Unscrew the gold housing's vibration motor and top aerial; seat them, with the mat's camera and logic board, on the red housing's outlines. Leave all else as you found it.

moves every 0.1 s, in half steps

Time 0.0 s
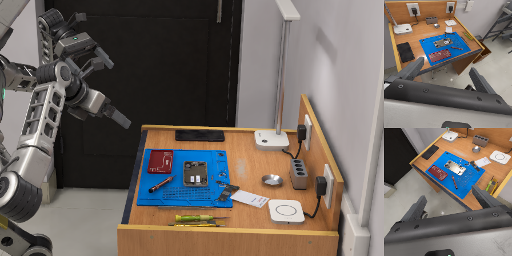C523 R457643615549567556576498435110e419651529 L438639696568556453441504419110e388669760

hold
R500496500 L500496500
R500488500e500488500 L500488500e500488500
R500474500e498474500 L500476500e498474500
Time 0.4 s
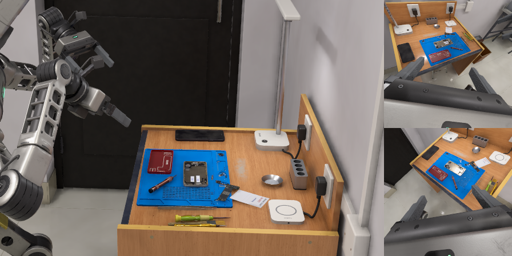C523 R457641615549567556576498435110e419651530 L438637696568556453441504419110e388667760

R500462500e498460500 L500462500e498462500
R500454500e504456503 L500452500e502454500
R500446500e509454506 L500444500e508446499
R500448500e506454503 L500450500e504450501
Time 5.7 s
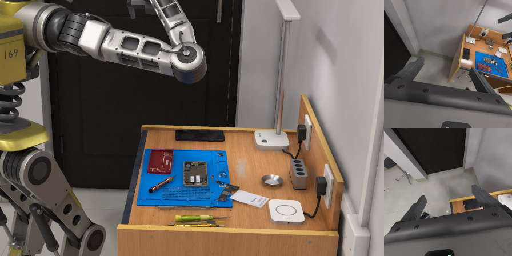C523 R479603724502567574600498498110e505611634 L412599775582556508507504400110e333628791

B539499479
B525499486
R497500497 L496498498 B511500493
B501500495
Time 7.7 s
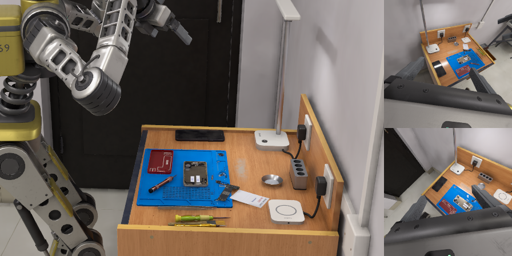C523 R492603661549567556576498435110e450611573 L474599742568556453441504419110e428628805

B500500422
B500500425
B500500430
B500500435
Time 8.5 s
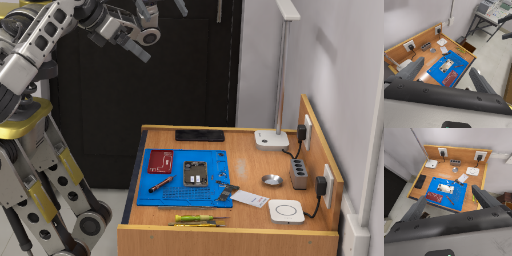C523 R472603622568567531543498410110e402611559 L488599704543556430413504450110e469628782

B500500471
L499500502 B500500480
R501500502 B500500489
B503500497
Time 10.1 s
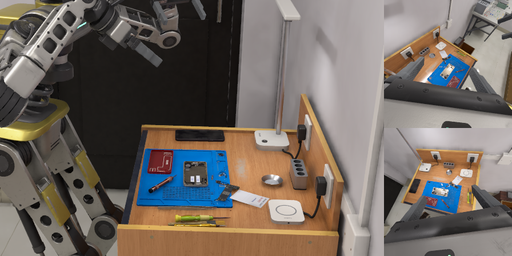C523 R481603616569567528538498408110e408611556 L500599696540556428411504454110e485628775

E497525
E495540
E495540
hold
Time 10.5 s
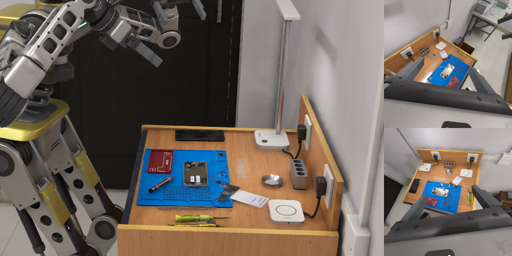C523 R481603615569567528538498408110e408611556 L500599696540556428411504454110e485628775

hold
hold
hold
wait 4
R501504502499496503500
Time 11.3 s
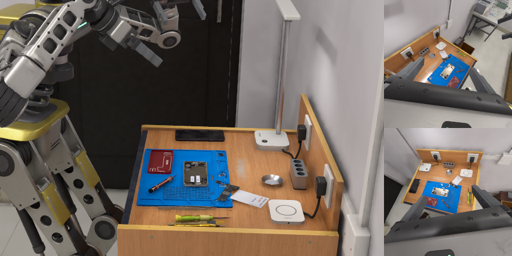C523 R481603615569567528538498408110e408611556 L500599696540556428411504454110e485628775

R500512506497488505500e500500500
R501520508496480508500e496498499
R501528510497474511500e497502499
R500534515498466513500e497498499
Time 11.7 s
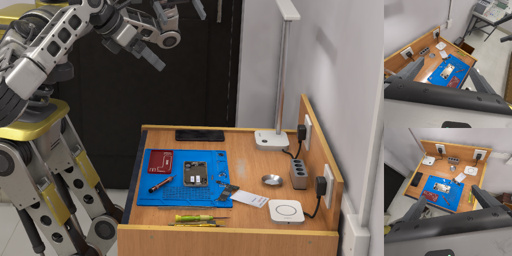C523 R481607617561571535550499414110e408611556 L500599696540556428411504454110e485628775

R501536516500460513500e497498499
R499536515503456510500e496502499
R499538515509454508500e494504500
R500538515512454505500e498502501
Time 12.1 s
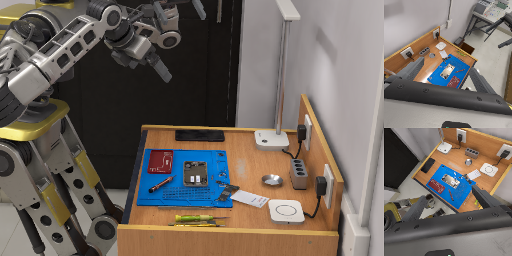C523 R481614620544574550572505431110e408612556 L500599696540556428411504454110e485628775

R504536511515456500500e496500499
R507534508520460496500e498502501
R509532503523464493500e496498499
R512530498522470489500e496500499
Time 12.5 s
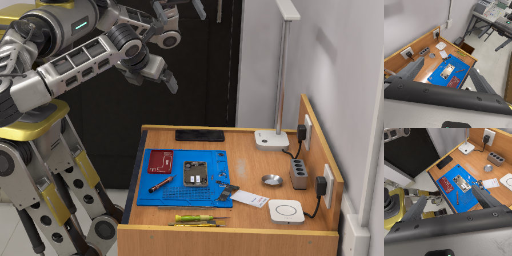C523 R482622623525566571590512458110e407612556 L500599696540556428411504454110e485628775

R515528493520478485500e494504500
R516528491520484485500e494504500
R517526486519488486500e496500499
R516522484516492484500e496498499
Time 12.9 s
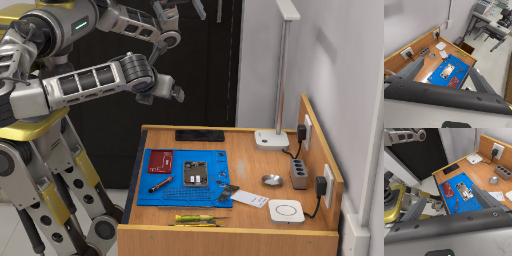C523 R486629621519550584597507475110e407612556 L500599696540556428411504454110e485628775

R515520487512496486500e496500499
R511516490507498489500e500500500
R510510491504500494500
R504506494503500497500
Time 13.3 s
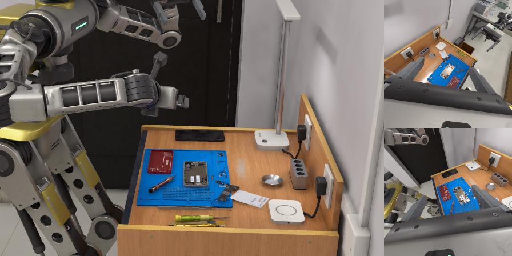C523 R488632618521543588597500477110e406612556 L500599696540556428411504454110e485628775

hold
hold
hold
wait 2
L501502497500502500500
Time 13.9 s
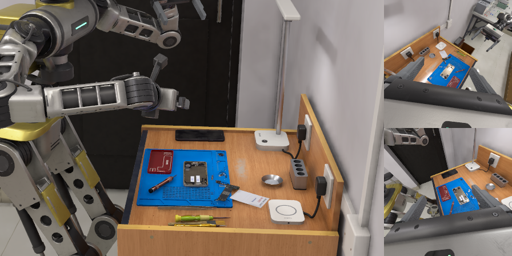C523 R488632618521542588597500477110e406612556 L500599696540556428411504454110e485628775

L503506491503506501500
L505514477505510503500
L507522464506518504500
L508532453508524506500e511504475
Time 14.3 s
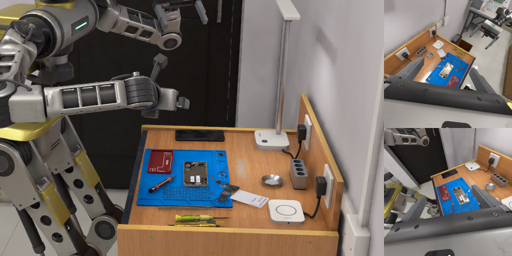C523 R488632618521542588597500477110e406612556 L501602692533559426408504462110e486630772

L509542443510530505500e512504473
L507552431512534505500e516504465
L504566421514538506500e518506457
L498580416516540505500e518506450
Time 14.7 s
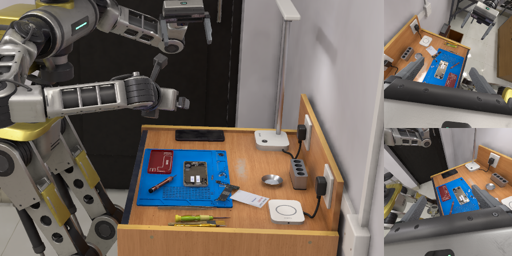C523 R488632618521542588597500477110e406612556 L503613677512567427401502486110e490631765

L493590414516542503500e516506446
L488602416517542501500e515506449
L481610420516542499500e513504450
L477614430518542496500e511504448
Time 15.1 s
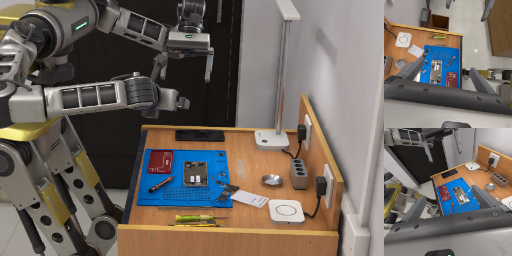C523 R488632618521542588597500477110e406613556 L500635659489576436402500517110e493632754

L475614441517540495500e508502453
L475612454517536495500e507500456
L476604466517532493500e506500458
L480592477515528493500e504500465
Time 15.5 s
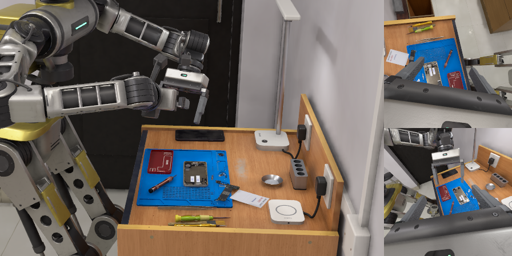C523 R488632618521542588597500477110e406612556 L495659649476584451410500544110e494632743

L485576486510524493500e502500472
L489560491509518495500e502498479
L492542496507512496500e501498485
L496522499503506497500
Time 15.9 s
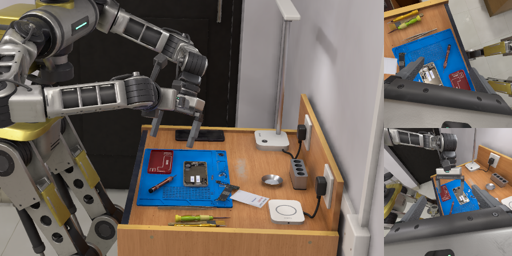C523 R488632618521542588597500477110e406612556 L492672646473588461417500556110e495632738

hold
hold
hold
R500500500500500500460 L499510498500500500460
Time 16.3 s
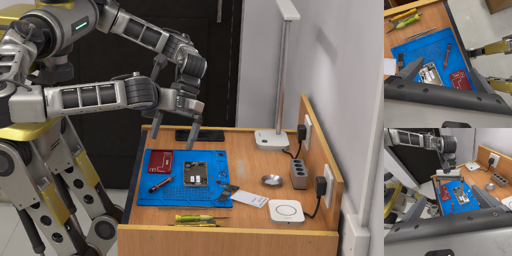C523 R488632618521542588597500477108e406612556 L492673646474588461418500557110e495632738

R500500500500500500460 L499522496500500500460
R500500500500500500460 L496534495500500500460
R500500500500500500470 L496542495500500500460
L496548495500500500460
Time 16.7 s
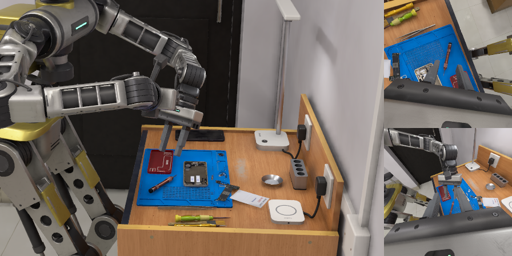C523 R488632618521542588597500477040e406612556 L492681645473588461418500557030e493635737

L496548493
L496538495
L497528497
L499514498
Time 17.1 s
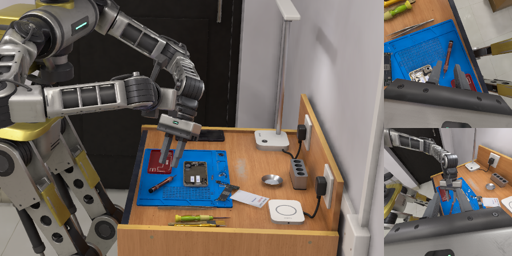C523 R488632618521542588597500477040e406612556 L491689644473588461418500557030e491638736

hold
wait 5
L501508502
L501520502
L501530502
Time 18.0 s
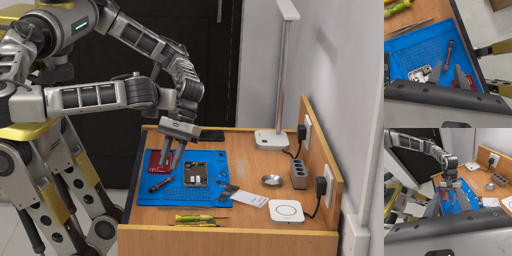C523 R488632618521542588597500477040e406612556 L491690644473588461418500557030e491639736

L501534502
L501532502
L500528500
L500522500
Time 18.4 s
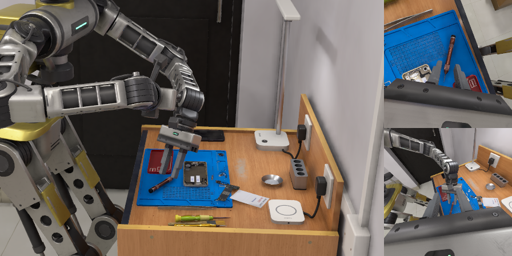C523 R488632618521542588597500477040e406612556 L491697645473588461418500557030e489642736

L500518500
L500512500
L500504500
hold
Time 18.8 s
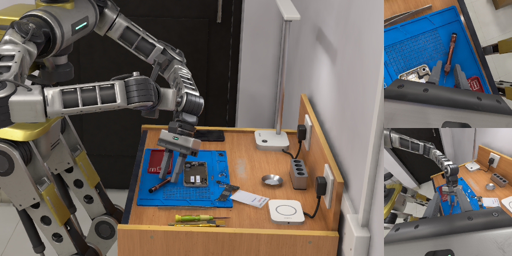C523 R488632618521542588597500477040e406612556 L491700645473588461418500557030e489643735

L501500502500500500470
hold
L500500500
hold
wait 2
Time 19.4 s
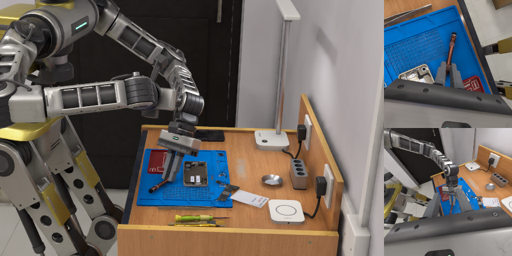C523 R488632618521542588597500477040e406612556 L491700645473588461418500557012e489643736

L500486500
R501500502 L500470500
R501506510 L502450506
R505514522 L507436515499498503500
